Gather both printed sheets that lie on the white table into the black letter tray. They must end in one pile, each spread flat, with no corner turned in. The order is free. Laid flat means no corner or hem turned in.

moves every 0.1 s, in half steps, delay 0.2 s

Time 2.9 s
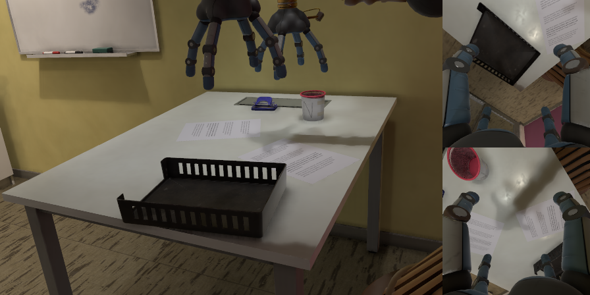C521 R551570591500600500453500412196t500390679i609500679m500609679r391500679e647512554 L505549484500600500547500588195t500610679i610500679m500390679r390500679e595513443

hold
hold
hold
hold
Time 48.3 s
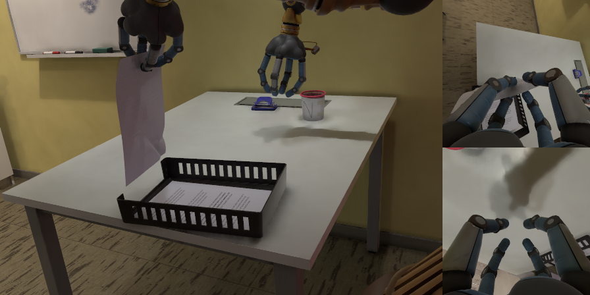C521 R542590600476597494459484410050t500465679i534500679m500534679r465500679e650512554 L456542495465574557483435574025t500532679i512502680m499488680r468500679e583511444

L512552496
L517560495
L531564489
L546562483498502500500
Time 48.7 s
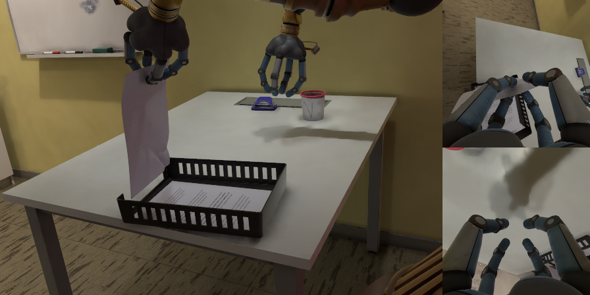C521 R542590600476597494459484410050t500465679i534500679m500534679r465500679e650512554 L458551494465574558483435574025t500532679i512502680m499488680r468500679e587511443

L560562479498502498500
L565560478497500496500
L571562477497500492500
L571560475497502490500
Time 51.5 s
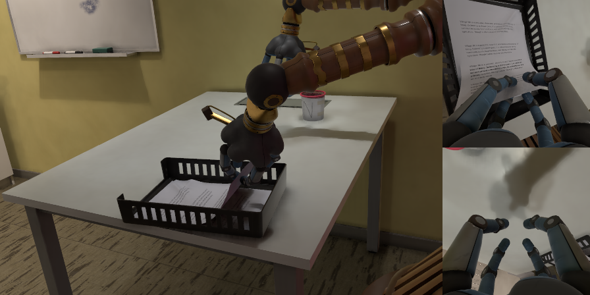C521 R542590600476597494459484410050t500465679i534500679m500534679r465500679e650512554 L506608477481583552474444579025t500532679i512502680m499488680r468500679e617512438

hold
hold
hold
hold
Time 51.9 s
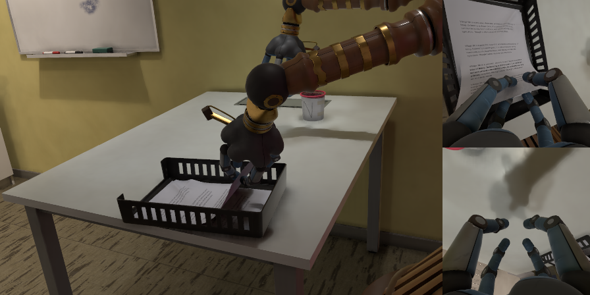C521 R542590600476597494459484410050t500465679i534500679m500534679r465500679e650512554 L506608477481583552474444579025t500532679i512502680m499488680r468500679e617512438

hold
hold
hold
hold
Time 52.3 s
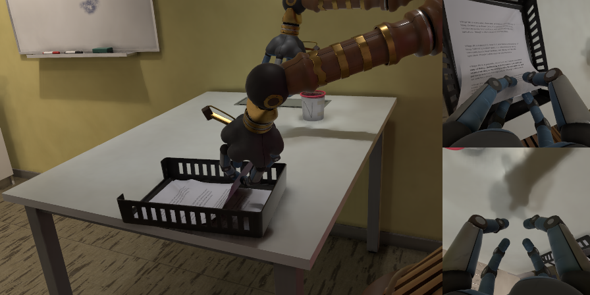C521 R542590600476597494459484410050t500465679i534500679m500534679r465500679e650512554 L506608477481583552474444579025t500532679i512502680m499488680r468500679e617512438

Le497500490
hold
Le496500488
Lt500498500i521498498m501479498r502500500
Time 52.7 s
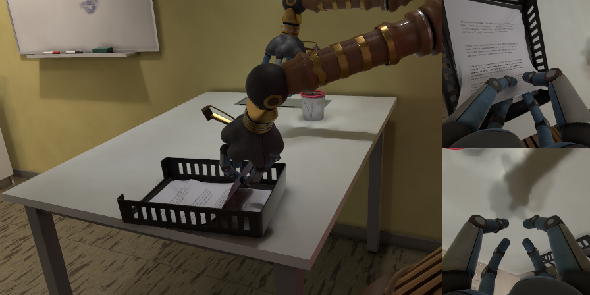C521 R542590600476597494459484410050t500465679i534500679m500534679r465500679e650512554 L506608477481583552474444579025t500532679i512502680m499488680r468500679e617512437

L502498500t500499500i527498496m501473496r501500500
L504496497t500501500i524499498m501476498r499500500
L504494499t500501500i509500501m500491501r499500500
L506490499i499500502m500501502
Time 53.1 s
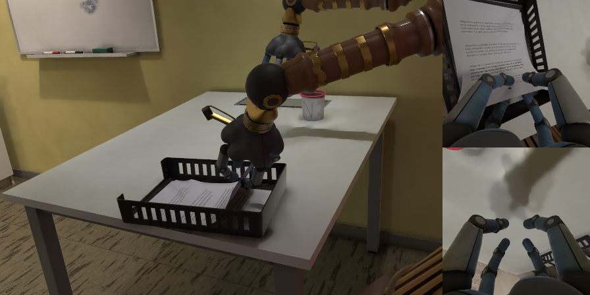C521 R542590600476597494459484410050t500465679i534500679m500534679r465500679e650512554 L506608477481583552474444579041t500531679i530500677m500470677r469500679e617512436

L508486497
L514480496
L517474495
L519462493
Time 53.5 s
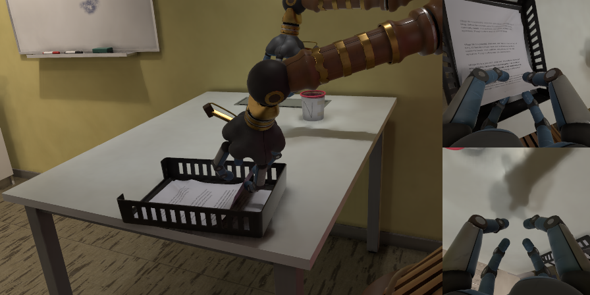C521 R542590600476597494459484410050t500465679i534500679m500534679r465500679e650512554 L507605476480583552474444579046t500532679i533500679m500467679r468500679e620512435

L519452493
L527442492502500502500
L533432489
L544430485
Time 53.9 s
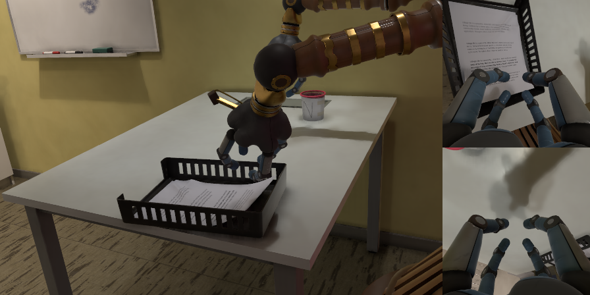C521 R542590600476597494459484410050t500465679i534500679m500534679r465500679e650512554 L511597475480583552474444579045t500532679i533500679m500467679r468500679e627511434

L556436481502502502500
L567448478e568478469
L577456474e571472459
L567466478e561472460
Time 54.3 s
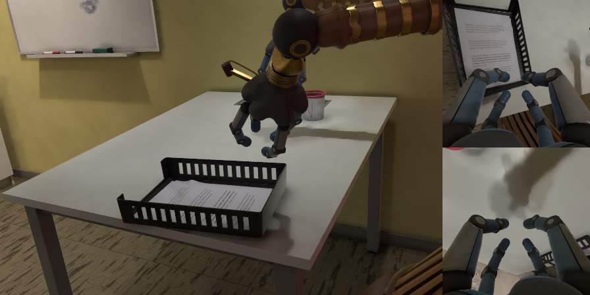C521 R542590600476597494459484410050t500465679i534500679m500534679r465500679e650512554 L521582471479582553475443578045t500532679i533500679m500467679r468500679e641507429

L548478483e543480475
L529490490e523490489
hold
hold
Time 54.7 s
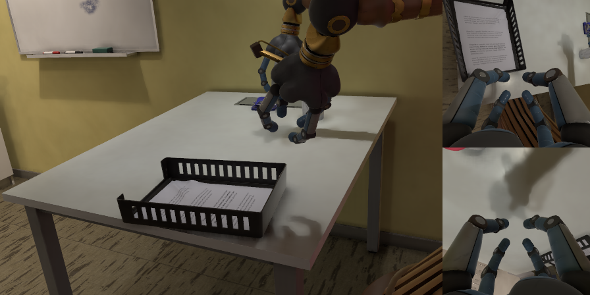C521 R543590600476597494459484410050t500465679i534500679m500534679r465500679e650512554 L534576467479582553475443578045t500532679i533500679m500467679r468500679e651502424

hold
hold
hold
hold
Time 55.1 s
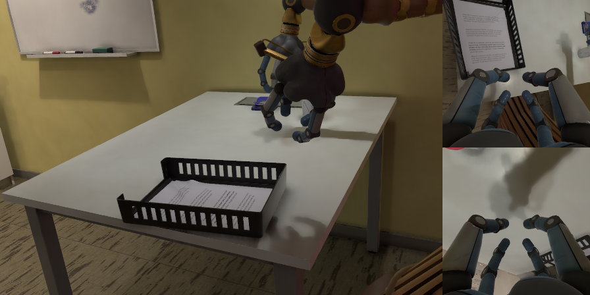C521 R542590600477597494459484410050t500465679i534500679m500534679r465500679e650512554 L534576467479582553475443578045t500532679i533500679m500467679r468500679e651502424

L504500497
hold
hold
L502498500
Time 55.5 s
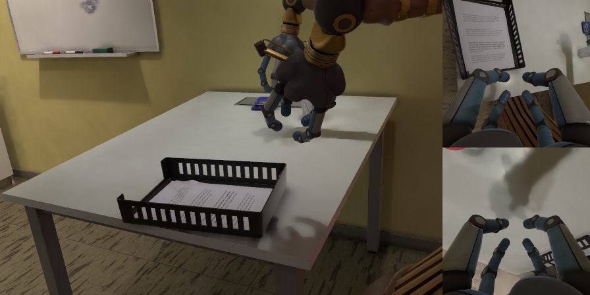C521 R542590600476597494459484410050t500465679i534500679m500534679r465500679e650512554 L534576466479582553475443578045t500532679i533500679m500467679r468500679e652502423

hold
hold
hold
hold
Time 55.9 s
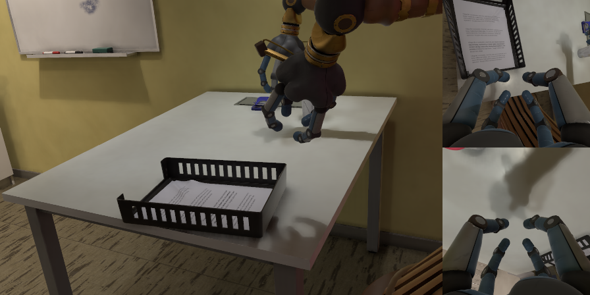C521 R542590600476597494459484410050t500465679i534500679m500534679r465500679e650512554 L534576466479582553475443578045t500532679i533500679m500467679r468500679e652502423

hold
hold
hold
hold
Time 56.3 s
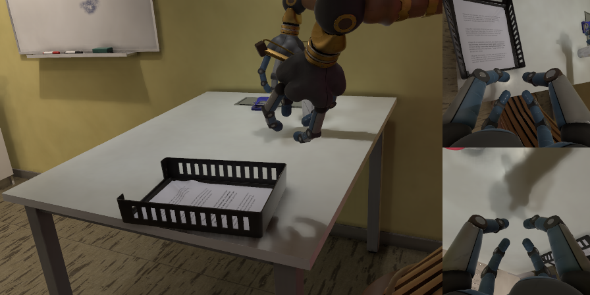C521 R542590600476597494459484410050t500465679i534500679m500534679r465500679e650512554 L534576466479582553475443578045t500532679i533500679m500467679r468500679e652502423

done
